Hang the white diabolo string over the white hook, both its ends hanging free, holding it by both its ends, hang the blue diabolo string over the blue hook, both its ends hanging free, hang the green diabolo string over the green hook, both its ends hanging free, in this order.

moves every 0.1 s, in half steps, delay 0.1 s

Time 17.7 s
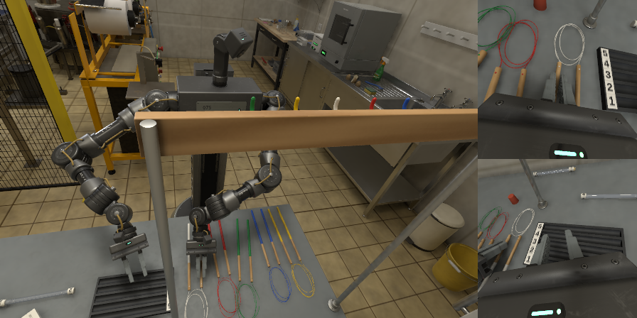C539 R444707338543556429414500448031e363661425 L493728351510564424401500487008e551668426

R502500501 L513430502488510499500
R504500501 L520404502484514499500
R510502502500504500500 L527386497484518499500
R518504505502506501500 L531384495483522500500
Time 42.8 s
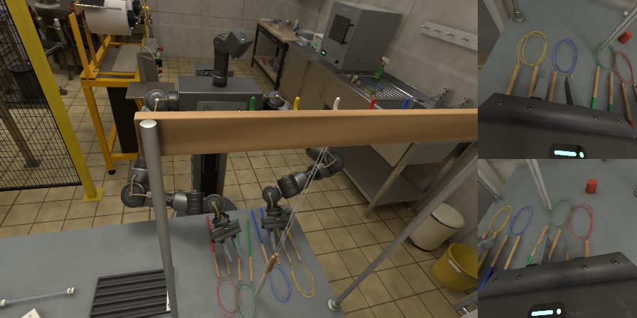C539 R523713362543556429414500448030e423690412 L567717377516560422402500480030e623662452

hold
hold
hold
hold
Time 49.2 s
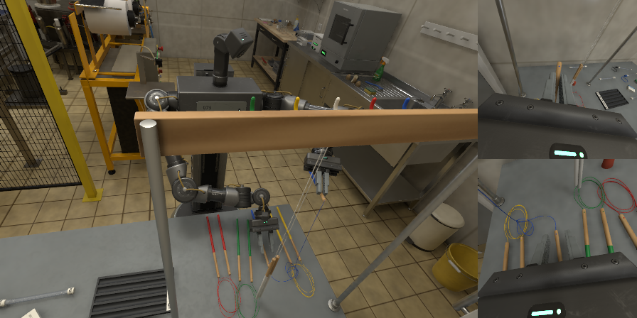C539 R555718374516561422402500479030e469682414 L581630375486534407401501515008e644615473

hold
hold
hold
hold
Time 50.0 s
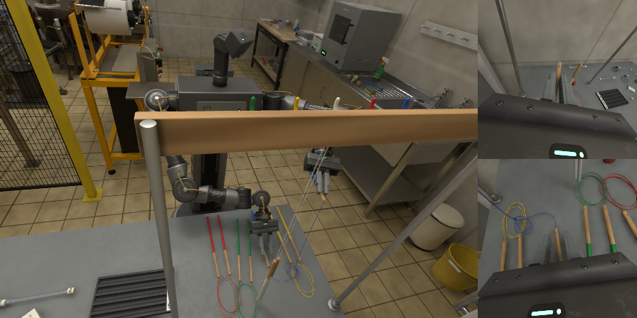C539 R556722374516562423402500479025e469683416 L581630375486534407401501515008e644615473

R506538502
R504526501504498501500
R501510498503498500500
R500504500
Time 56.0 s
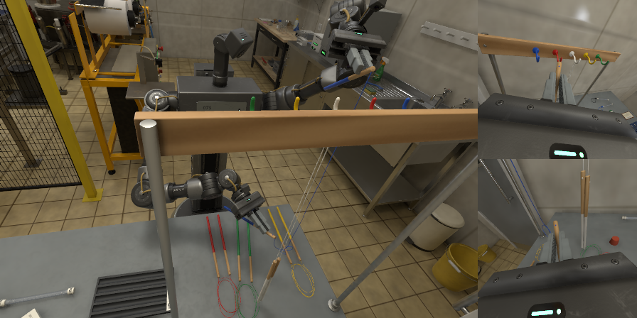C539 R545669364561530427423500436008e438678402 L567534369488517402401500512008e610562465

hold
hold
hold
hold
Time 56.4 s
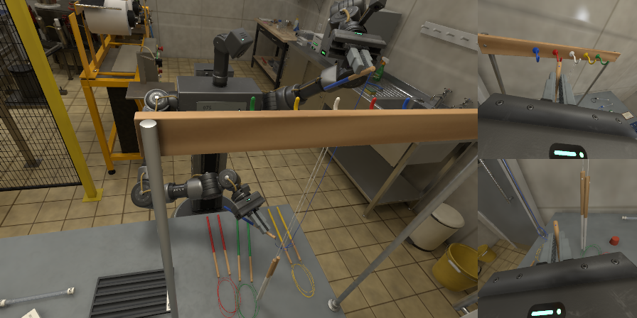C539 R545669364561530427423500436008e438678402 L567534369488517402401500512008e610562465

hold
hold
hold
hold
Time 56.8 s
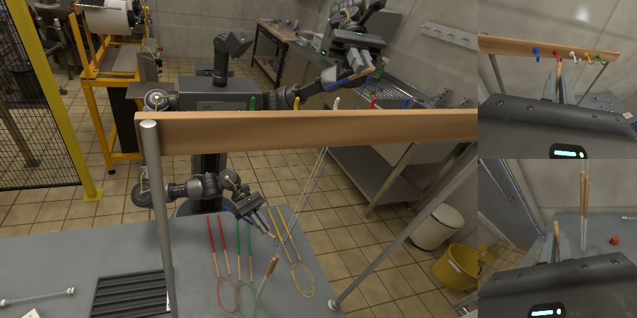C539 R545669364561530427423500436008e438678402 L567534369488517402401500512008e610562465

hold
hold
hold
hold
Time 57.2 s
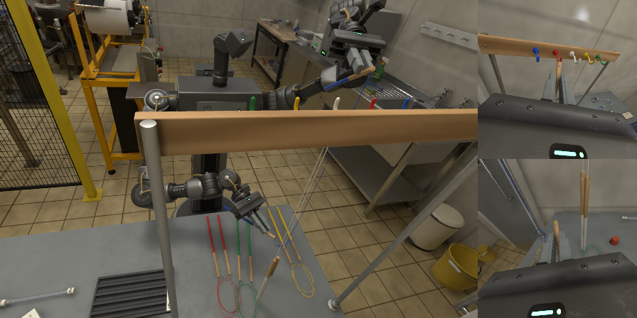C539 R545669364561530427423500436008e438678402 L567534369488517402401500512008e610562465

hold
hold
hold
R503496500497496498500 L504492483
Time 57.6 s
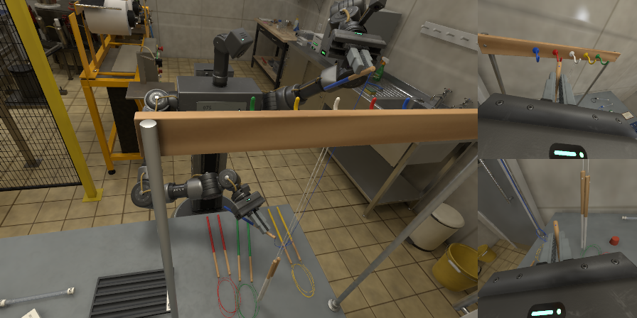C539 R545669364561530427423500436008e438678402 L567534369488517402401500512008e610562465

R504494498495494494500 L508486464500498500500
R509488491490490490500 L513480433500494500500
R511486488488488486500 L517476409500492500500
R514482488486486485500 L522478398500488500500
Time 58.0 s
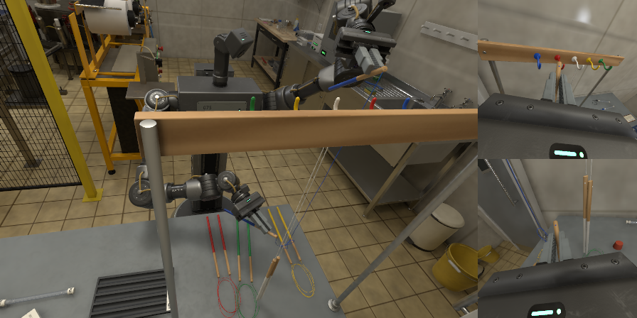C539 R546668364565524428426500433008e436677401 L569531361490518402401500510008e606561462

R512484489487486484500 L530484404497488500500
R514484490486488485500 L545490439497490500500
R515486489486488485500 L562496475497494500500
R519486491486488485500 L573502504497498500500
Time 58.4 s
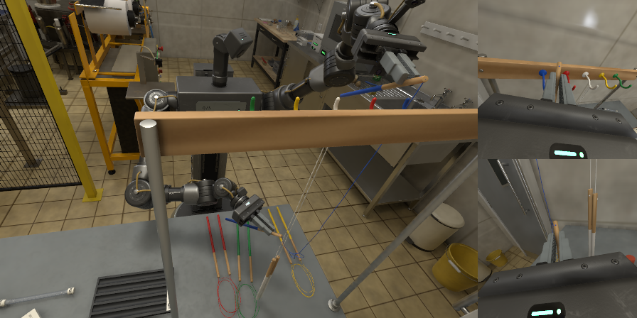C539 R548665361573511433432501427008e433676400 L575529345496518402400500504008e594559455

R519486491485488482500 L570510515496500499500
R517488490487488484500 L546536515493500500500
R515490486486490485500 L521566512490500500500e596560516
R515490486488490486500 L503594510487500501500
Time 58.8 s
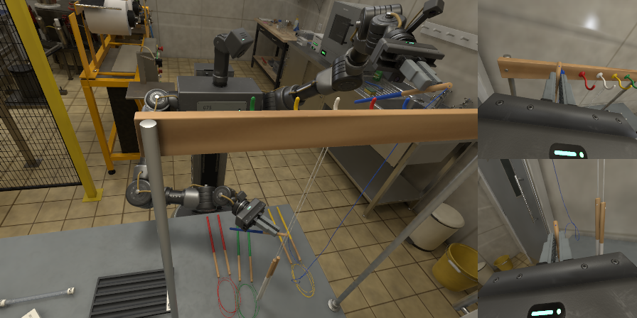C539 R552662359579497438438501421008e433677401 L586533347497514401400500503008e603563457

R515492489489492485500 L501606513487500501500
R514492490490492486500 L500612522484504501500
R512492489489494488500 L497612529483506500500
R511492488489494488500 L494614537480508501500
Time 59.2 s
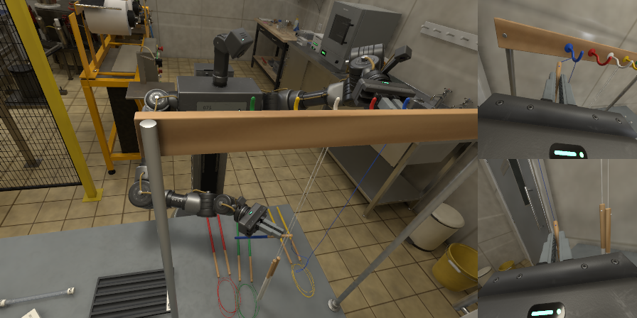C539 R555661357581485443443501418008e435678402 L586553350496504400400500504008e621579459

R512494489491494489500 L491612538480510501500
R512496489494494488500 L491616530479512502500e565608536
R512496489492496490500 L492618519479514502500
R511498488491496489500 L495618507478514504500
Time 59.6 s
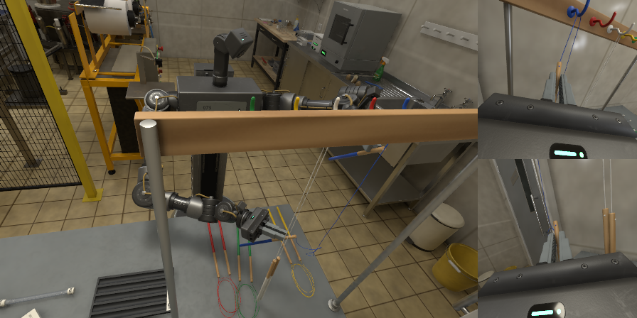C539 R557660355582476447446500416008e438679402 L585574357490491401400500510008e636599465

R511496488491496489500 L500620497476512503500
R511498488494496488500 L502620490476512503500
R511498488495498489500e517504507 L506620485476512503500e504614501
R512500489494498488500e529506511 L507618483477514506500e495606494
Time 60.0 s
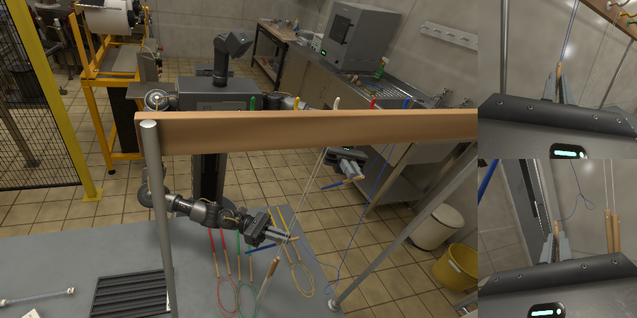C539 R559659352581467451448500415008e442680403 L585597356483477404402499518008e642621468

R512498489492496490500e531506512 L508618481475514504500e486602488
R514498488492496490500e532504513 L509618480477514506500e478600482
R512500486492496490500e534502511 L509620477477512506500e468598475
R515500486494498488500e541502511 L508620474477512506500e460596470
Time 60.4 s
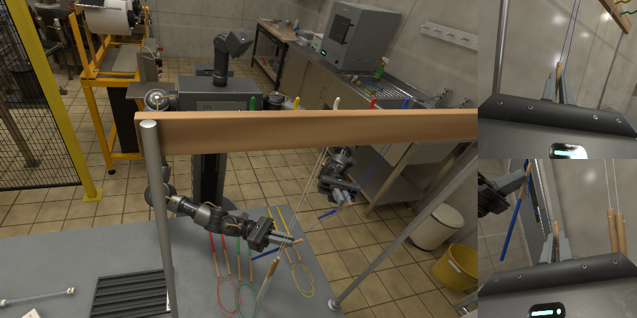C539 R562659350579460455450499413008e448681405 L586619353475463410404499527008e640640467

R515502486494498488500 L505618472477512506500
R517500483495498487500 L502612472479512505500
R517502483493496485500 L502604472481510506500
R518502481493496485500 L500594473484508506500
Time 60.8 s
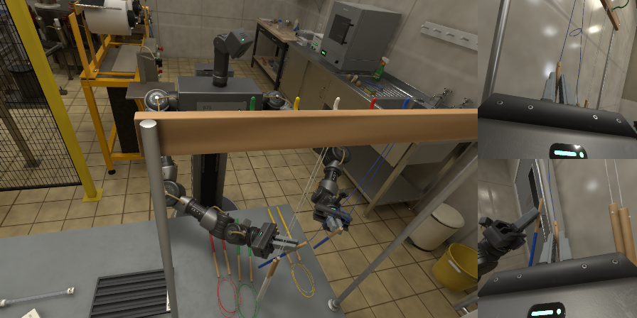C539 R565659347577451458451499413008e456681408 L587641348469450419406500535008e632658461

R518504481492498487500 L498586472485508507500
R518502481494500488500 L498570472488506506500
R516504484495500489500 L497560473492504504500
R512504489497500490500 L498540482495502504500
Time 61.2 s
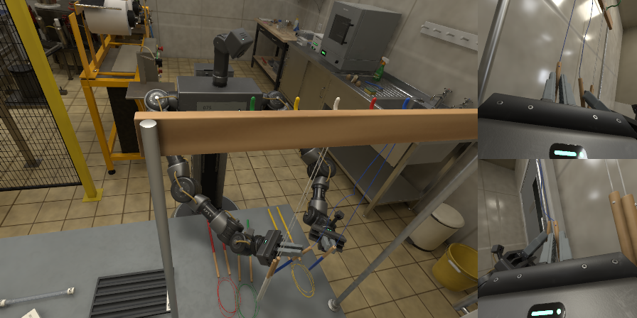C539 R568660343573443462453499412008e471679413 L587656343467441426408500540008e617672454

R508504496 L498522489
R504502498500500497500 L499508494
hold
R498500499 L498500499
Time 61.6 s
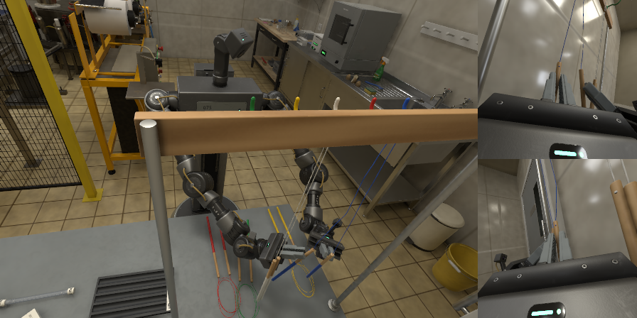C539 R570661342571440463453500412008e482674417 L587661340468440427409499541008e609677450

hold
hold
hold
hold
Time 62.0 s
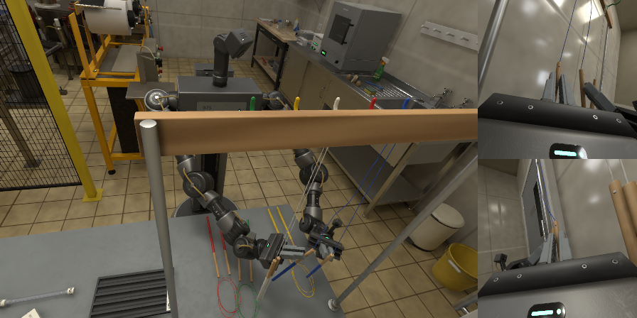C539 R570661342571440463453500412008e482674417 L587661340468440427409499541008e609677450

L500498500498500499500
hold
L500496500
hold
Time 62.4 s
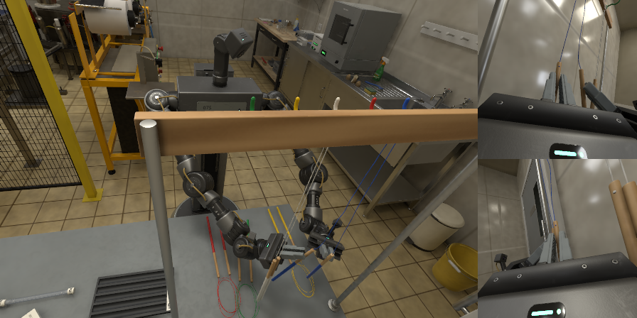C539 R570661342571440463453500412008e482674417 L587661340468440427409500541008e608678450

L500498500
hold
hold
hold
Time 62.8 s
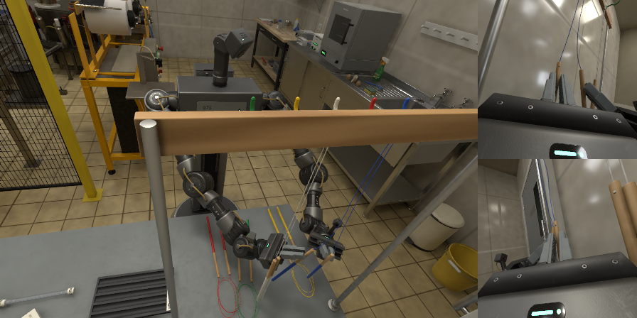C539 R570661342571440463453500412008e482674417 L587660340468440427409500541008e608677450

hold
hold
hold
hold
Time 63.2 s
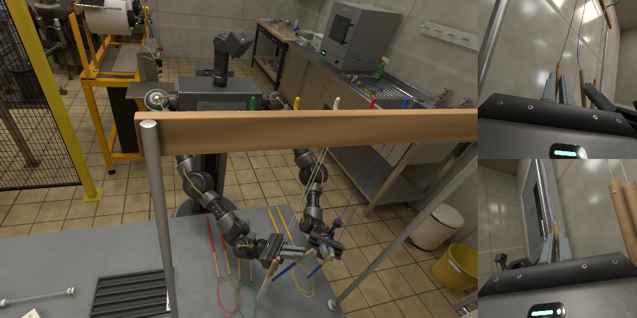C539 R570661342571440463453500412008e482674417 L587660340468440427409500541008e608677450

hold
hold
hold
hold
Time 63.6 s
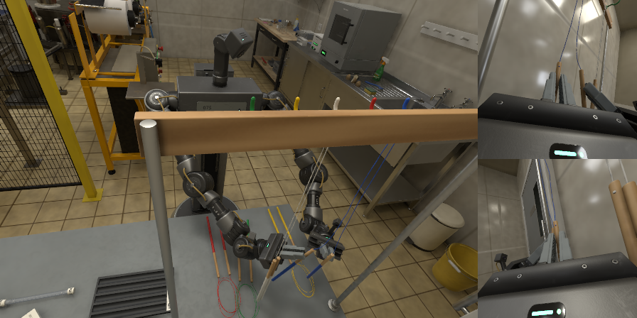C539 R570661342571440463453500412008e482674417 L587660340468440427409500541008e608677450

hold
hold
hold
hold
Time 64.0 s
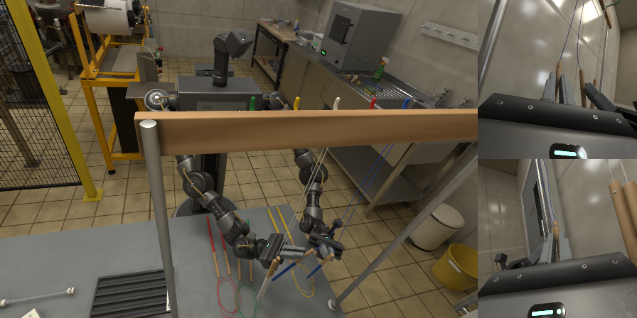C539 R570661342571440463453500412008e482674417 L587660340468440427409500541008e608677450

hold
R500498500500500500522 L500500500500500500522
hold
hold
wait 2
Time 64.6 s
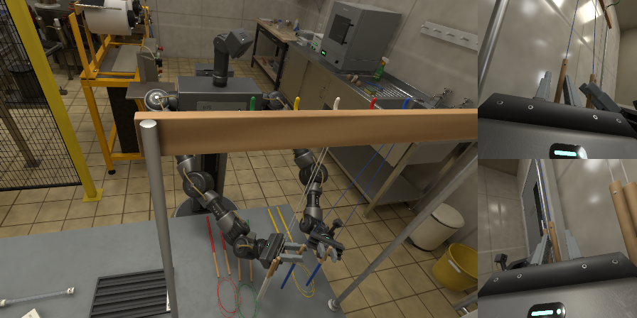C539 R570661342571440463453500412030e482674417 L587660340468440427409500541030e608677449

hold
R497500500 L499498504
R486500510502500504500 L507500517504500498500
R472500519504502508500 L516500536510498497500
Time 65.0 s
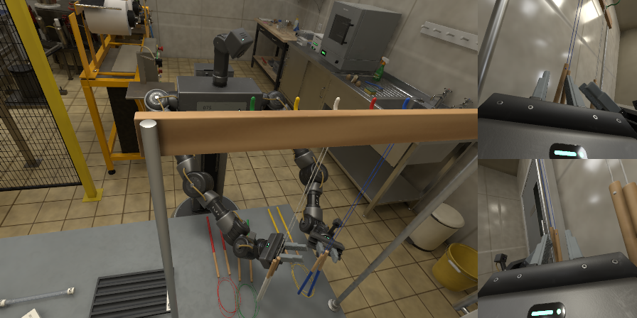C539 R570660342571440463453500412030e482674417 L587660341468440427409500541030e608677450

R453504536507502515500 L524504556515496493500
R442506548510502517500e345518443 L527504570519496491500
R436510550512504521500e348500445 L528510576524496490500
R437512544516506526500 L520512570530494489500e589436582
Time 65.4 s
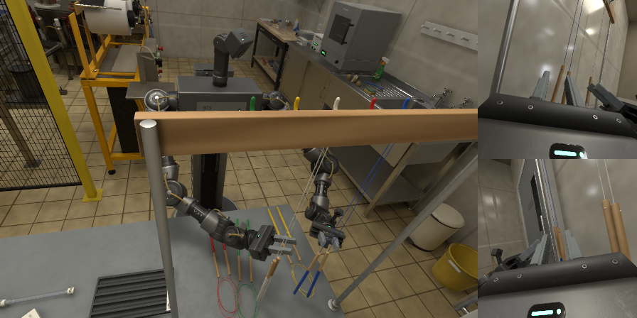C539 R561661349575449458452500413030e458681408 L592661351467449421408500538030e623672461

R443518536518510530500 L508522559535492488500e574436572
R449524528520514531500 L495528545538490488500
R457532523520518531500 L485536536538488488500
R463538518519520528500e456490493 L482540529538486488500
